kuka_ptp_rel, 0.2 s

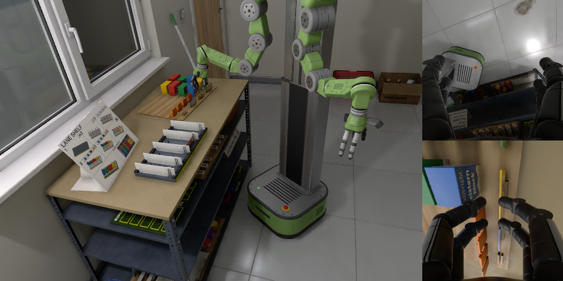R joints 68 -12 28 90 147 110 -42, 247 -580 91, 14 -24 -96, -47 84 -27, 16, tips 19 -16 147, 18 16 147, -18 16 147, -18 -15 147. L joints 68 -26 64 74 121 147 -112, 211 527 167, 0 0 -100, 97 26 0, 126, tips 18 74 147, 18 -74 147, -18 -74 147, -18 74 147. Torso joints 831. Base. Camera 1222 1087 957, -43 -71 -56, -81 58 -10

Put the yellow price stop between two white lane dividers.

R: PTP_REL {A1 0.78, A2 0.56, A3 -1.88, A4 -1.32, A5 2.00, A6 -3.67, A7 0.94}
R: GRIP(16.0)
